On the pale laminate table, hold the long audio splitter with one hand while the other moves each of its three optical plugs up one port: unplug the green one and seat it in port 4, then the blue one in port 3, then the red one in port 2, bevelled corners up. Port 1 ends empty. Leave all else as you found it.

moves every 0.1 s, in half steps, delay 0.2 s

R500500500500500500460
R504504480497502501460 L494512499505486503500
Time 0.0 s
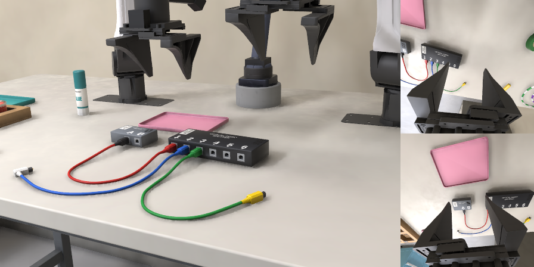C517 R484538464500600501589500455075 L530529432500600501589500454075

R511508445494502503460 L484534496513466505500
R517514412488506505480 L474552493520444509500
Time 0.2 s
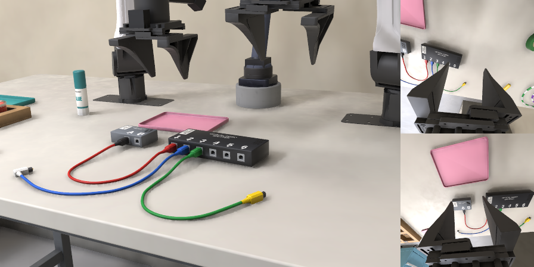C517 R484538464500600501589500455052 L530529431500600501589501454075

R520518390485508508500 L470562489527430510500
R523524385484508509500 L468560488529422509500
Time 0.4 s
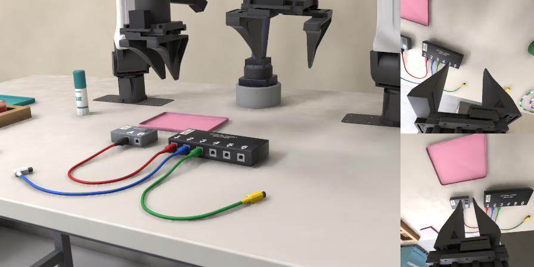C517 R485539459499600500589500454020 L529531431497600504593504464075

R525530384484508509500 L468558488531420510500
R527538390485508508500 L468556488534420509500
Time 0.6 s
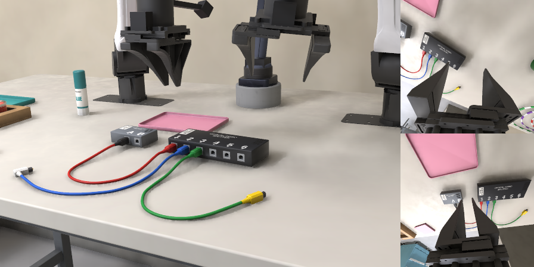C517 R486540450497600495588500452020 L526536430492599510598509485075

R524540400486508506500 L468554483536420510500
R518540415487506507500 L471552482538422509500
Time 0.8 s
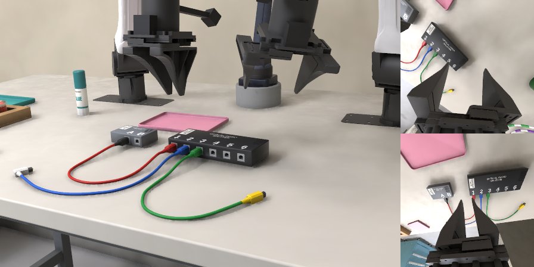C517 R488542440495599490586500450020 L523540429486598516599513509075

R514536431490506506500 L473548483541422508500
R510528451 L479546484542426506500
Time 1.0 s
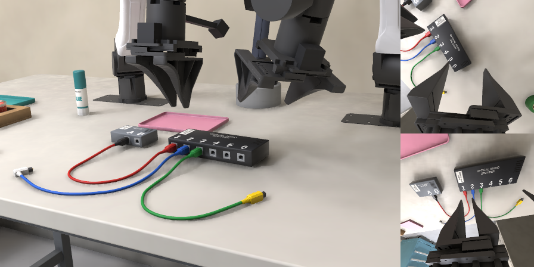C517 R490545432493599486585499448020 L520545427478595522593514533075

R506518472496502503500 L482542486543432505500
L488536489538442505500
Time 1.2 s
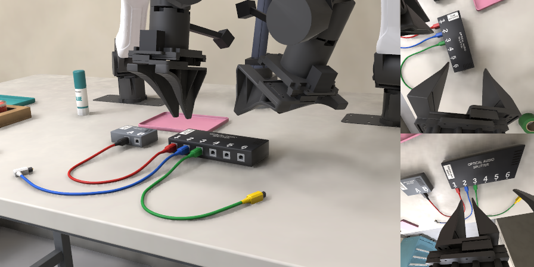C517 R491548427491598484584499447020 L518548426470592527583512555075

L491528491534452504500
L496520495526466502500
